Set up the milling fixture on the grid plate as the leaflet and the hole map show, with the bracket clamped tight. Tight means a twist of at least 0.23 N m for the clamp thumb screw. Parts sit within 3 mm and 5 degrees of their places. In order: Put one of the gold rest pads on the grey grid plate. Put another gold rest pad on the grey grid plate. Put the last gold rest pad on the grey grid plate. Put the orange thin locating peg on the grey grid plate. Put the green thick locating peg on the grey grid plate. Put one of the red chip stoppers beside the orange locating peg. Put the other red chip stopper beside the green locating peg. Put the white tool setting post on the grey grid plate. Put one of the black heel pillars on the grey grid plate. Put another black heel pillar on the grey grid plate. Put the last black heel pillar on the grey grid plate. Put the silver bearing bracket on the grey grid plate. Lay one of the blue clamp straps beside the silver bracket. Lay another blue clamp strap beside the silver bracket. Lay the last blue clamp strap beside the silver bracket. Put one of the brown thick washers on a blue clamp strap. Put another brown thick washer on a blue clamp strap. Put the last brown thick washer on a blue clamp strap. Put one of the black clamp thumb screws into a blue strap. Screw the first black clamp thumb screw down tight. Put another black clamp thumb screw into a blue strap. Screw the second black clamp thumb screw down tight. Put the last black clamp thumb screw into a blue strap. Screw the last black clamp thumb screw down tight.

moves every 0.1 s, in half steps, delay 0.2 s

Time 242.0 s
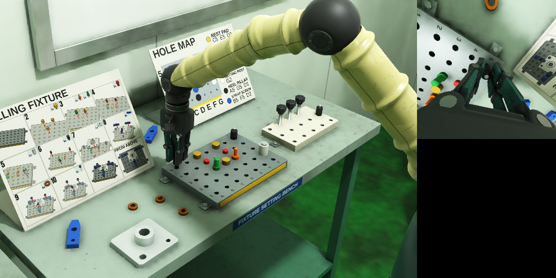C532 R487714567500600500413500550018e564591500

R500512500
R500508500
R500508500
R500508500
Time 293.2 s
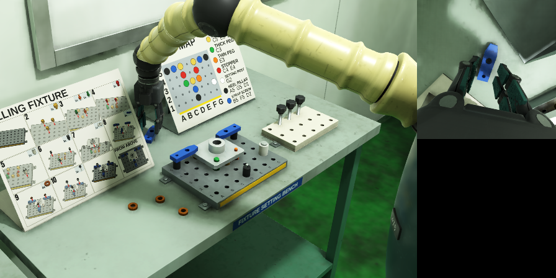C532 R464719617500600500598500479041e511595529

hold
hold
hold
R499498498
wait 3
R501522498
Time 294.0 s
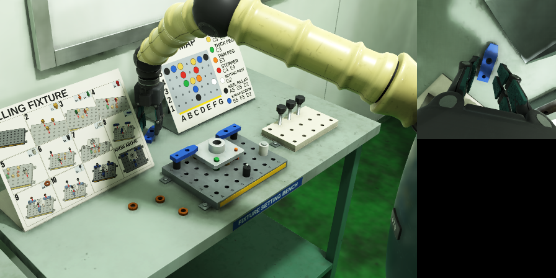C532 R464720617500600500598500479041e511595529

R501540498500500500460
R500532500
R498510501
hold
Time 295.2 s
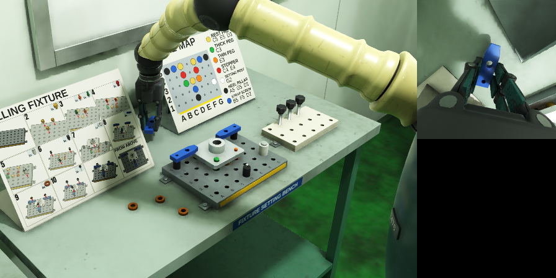C532 R465713615500600500600500490028e512590527

R563464430501472498500
R570482426499470498500
R576490424499470498500
R578494425499472498500e533436472
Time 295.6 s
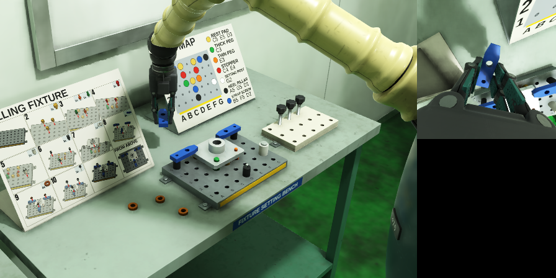C532 R477702602499600501599501512028e518571519

R581494429499472498500e535438477
R582494430499470498500e542438486
R585494434499470498500
R587496435499470498500
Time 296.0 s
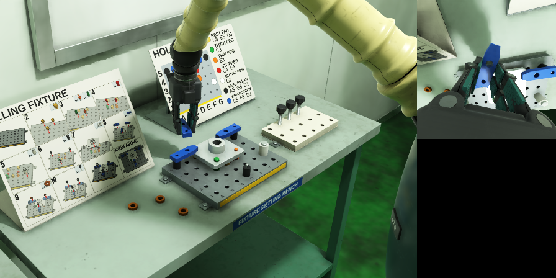C532 R494701587500600500595500533028e526556513

R589494439499472498500
R589496441499472498500
R590498445499472498500
R589502449499472498500
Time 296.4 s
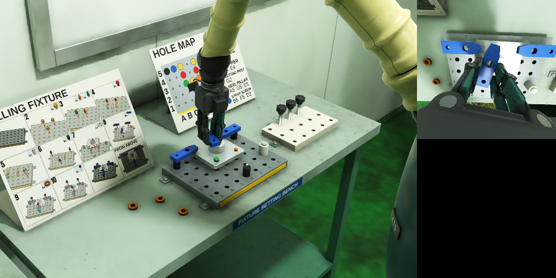C532 R515701572500600501584500555028e541540515

R578508459499476498500
R558516469498482499500
R530528483500488500500
R509532495
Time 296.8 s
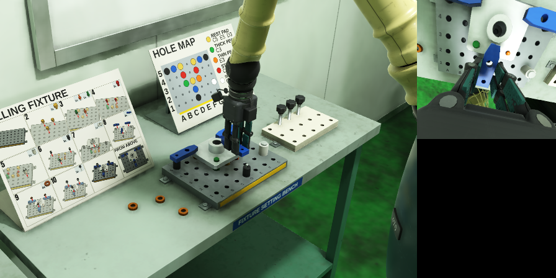C532 R532703563500600500572500569028e551533523

R500524500
R499510498
R501502498500500500500
hold
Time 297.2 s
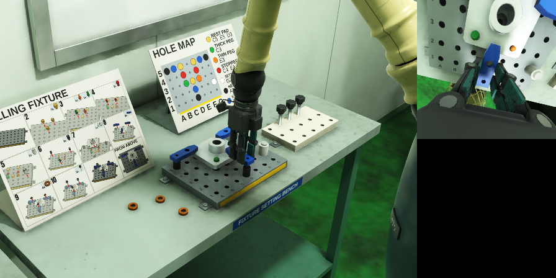C532 R533708563500600500571500571028e550536528

hold
hold
hold
hold
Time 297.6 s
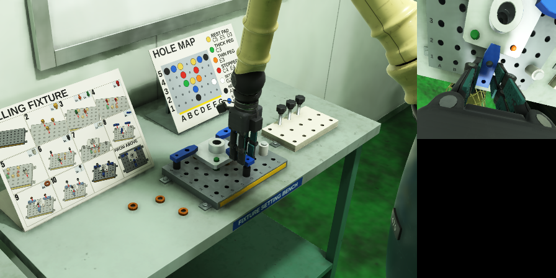C532 R533708563500600500571500571028e550536528

R500500500
R498502501
R500506500
R499508498
R501508498
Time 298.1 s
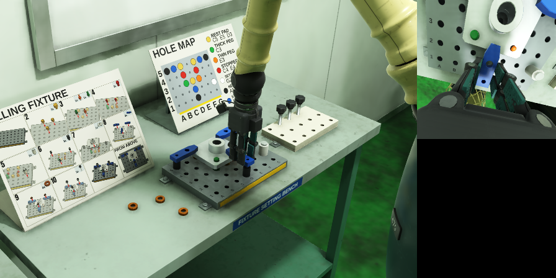C532 R533709563500600500571500571028e550537529

R500508500
R500508500
R500506500
R499498498
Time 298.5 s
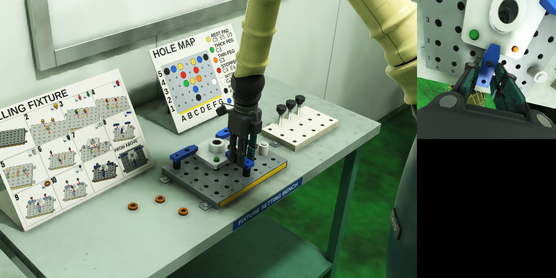C532 R533711563500600500571500571028e549539531

hold
hold
hold
hold
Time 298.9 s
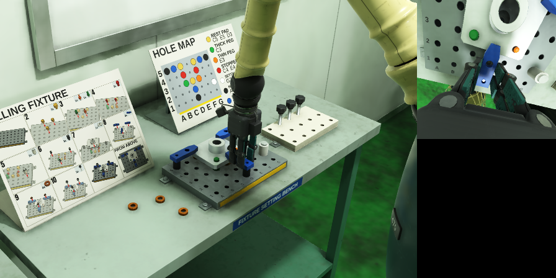C532 R533711563500600500571500571028e549538531

hold
hold
R500502500
R500504500
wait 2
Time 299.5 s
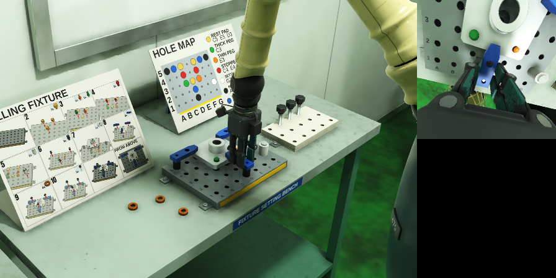C532 R533711563500600500571500571028e549539531

R499506498500500500515
R499504498500500500508
R500502500
R500496500
R501494498
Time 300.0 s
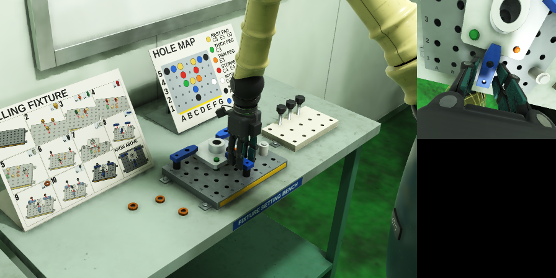C532 R533712563500600500571500571041e549539532

R501490498
R496480495
R486470487
R462472463
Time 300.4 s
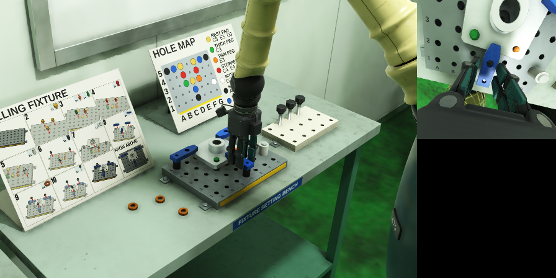C532 R533711563500600500571500571036e549538531

R439482439500500500505
R424494424
R419498421500500500497
R417500422
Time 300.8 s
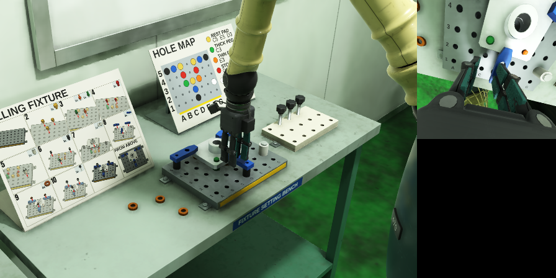C532 R523706553500600500571500570041e544536514

R419502421
R418508420e465524414
R421518423e463532421
R437536439
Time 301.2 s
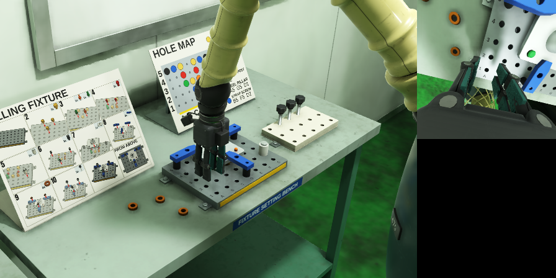C532 R506706536501600500571499571038e536540493

R454552457
R475558480
R492552494
R500534500
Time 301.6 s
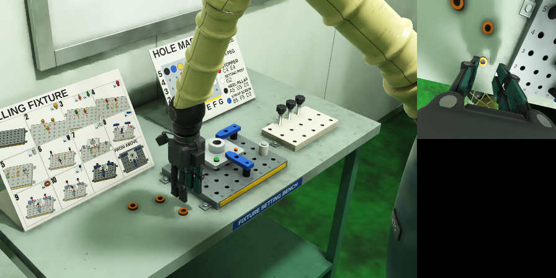C532 R494715524501600500571499571038e528549486

R502514499
hold
hold
hold
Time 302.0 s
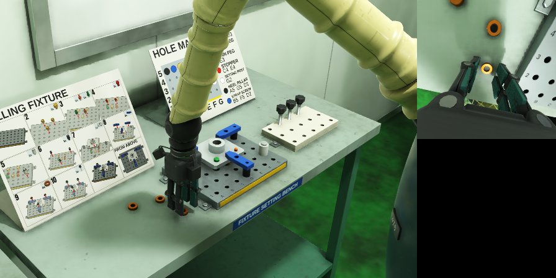C532 R493721524501600500571500571038e525552490

hold
hold
R501500502
hold
R501500502
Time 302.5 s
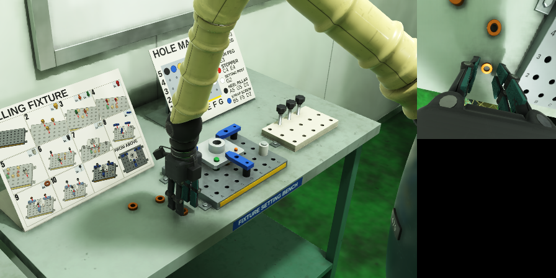C532 R494721524500600500571500571038e526552490

hold
hold
R502516499
R502530499
R500526500
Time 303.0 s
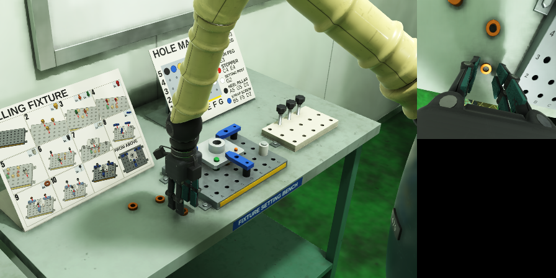C532 R494721524500600500571500571038e525553491

R500512500
hold
hold
R500500500500500500463
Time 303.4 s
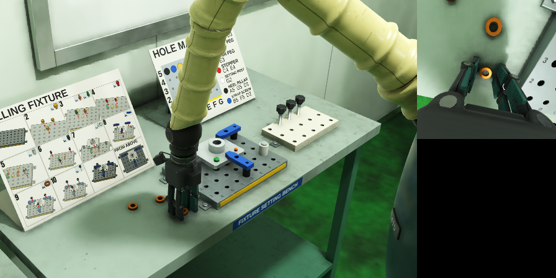C532 R494726525500600500571500571038e523556493

hold
hold
hold
hold
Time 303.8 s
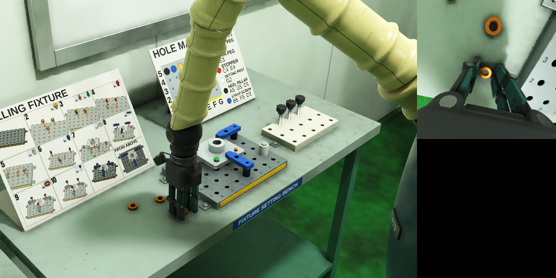C532 R494726525501600500571500571024e523556493

hold
R502472499
R505444503
R515420515e542446471
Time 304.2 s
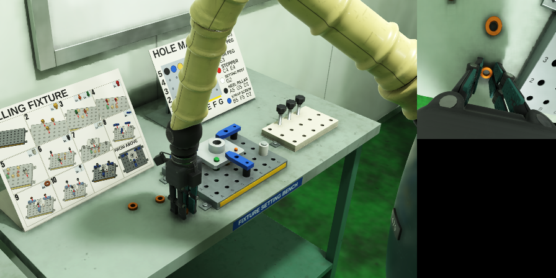C532 R494726525501600500571500571023e523556493

R528416531e546442480
R544428550
R554450565
R565468575
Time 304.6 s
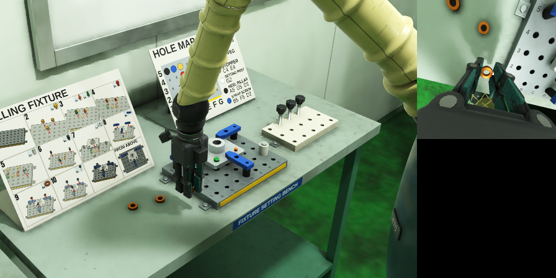C532 R499708531500600500571500571023e534542491

R568480576
R570488577
R568488578
R568492578e533488563
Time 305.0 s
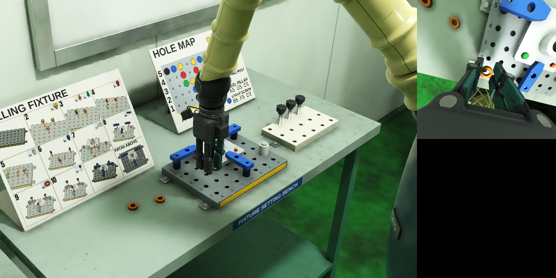C532 R512703545500600499571500571023e541536502

R566494577e530492560
R558504562
R542512546
R522524525
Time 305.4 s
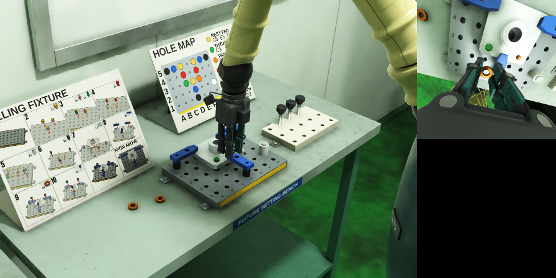C532 R526701562500600499571501571023e549534517

R507530508
R500526500
R499514498
hold
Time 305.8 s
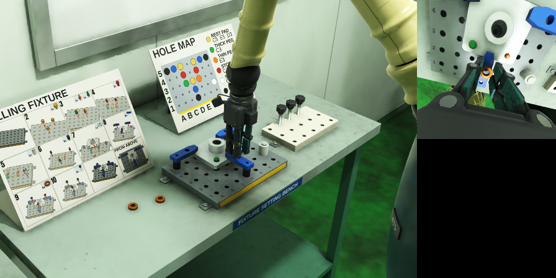C532 R530707567500600500571500571023e549537528

R501500498
hold
hold
hold
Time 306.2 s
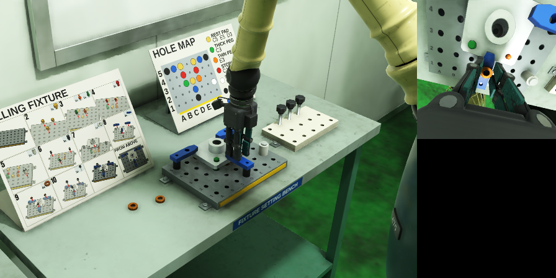C532 R530708567500600500571500571023e549537529

hold
R498500499
R496504499
R498506499
R499506498
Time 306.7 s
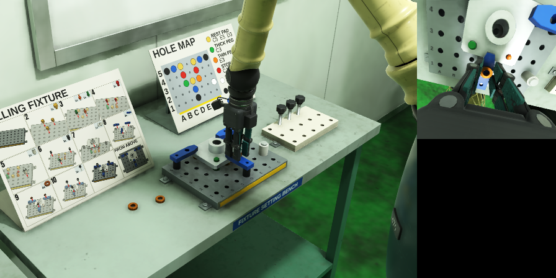C532 R530708567500600500571500571023e549537529

hold
R500498500
hold
hold
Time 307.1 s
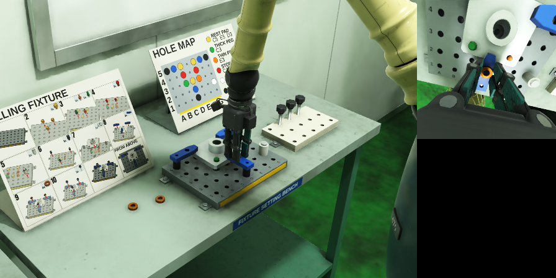C532 R529709566500600500571500571023e548538529

R501500498
hold
hold
R500498500500500500515
R500496500500500500508
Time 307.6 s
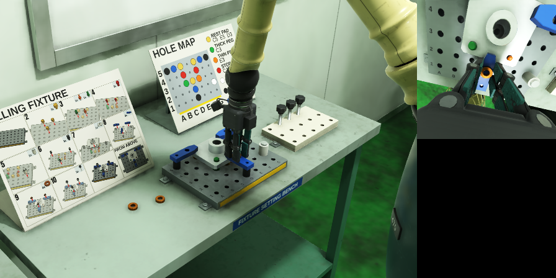C532 R530709566500600500571500571023e548538529

hold
R499496498
R499494498
R499492498
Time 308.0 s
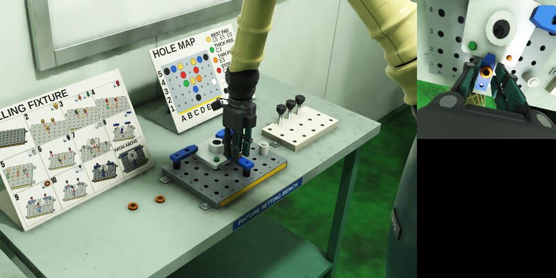C532 R529708566500600500571500571031e549538529

R493484496
R480476489
R454478472
R430486458500500500507
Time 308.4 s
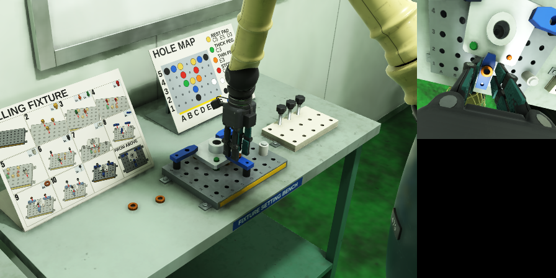C532 R528706566500600500571500571031e549536525

R413494450
R410498449
R411500451
R410500449
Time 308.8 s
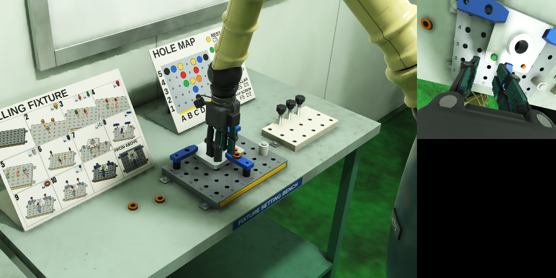C532 R513703557501600500571500571038e540538509

R412502448e462528432
R410506449
R413516452
R421528456
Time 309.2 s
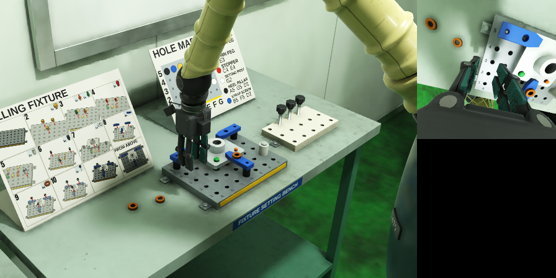C532 R494704546501600500571499571038e532545494

R441548467
R460562478
R481562491
R495550497
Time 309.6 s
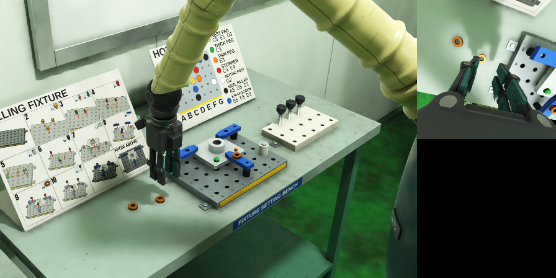C532 R479712537501600500571499571038e523555489

R502528501
R502512499e495508504
hold
hold
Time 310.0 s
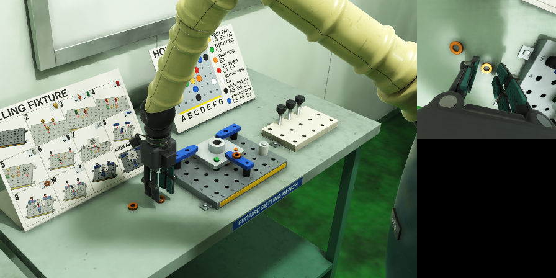C532 R478721537501600500571500571038e520560492

hold
hold
R502516499
R502532499
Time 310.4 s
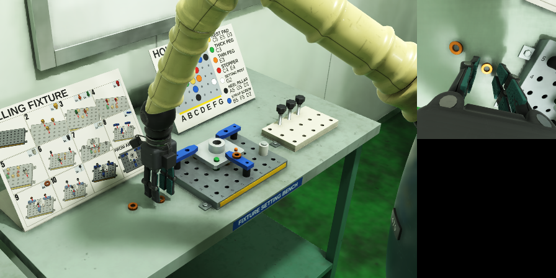C532 R477721537500600500571500571038e520560492

R502528499
R502512499
hold
R501498498500500500462
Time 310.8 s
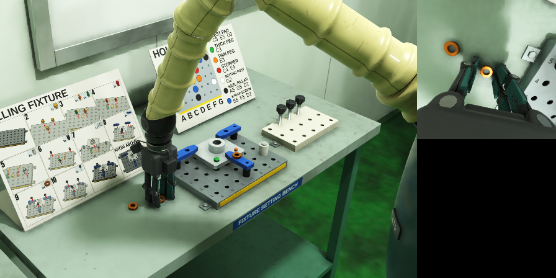C532 R478726537501600500571500571038e518563494

hold
hold
hold
hold
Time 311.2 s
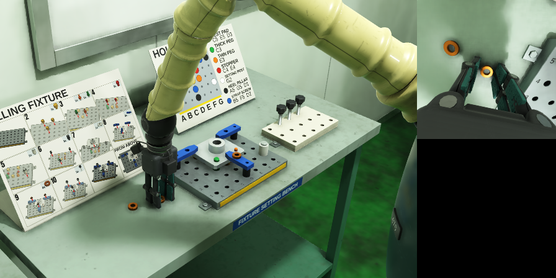C532 R478726536501600500571500571026e518563494

R500500500
hold
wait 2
R500474500500498500500
R503446503500494500500
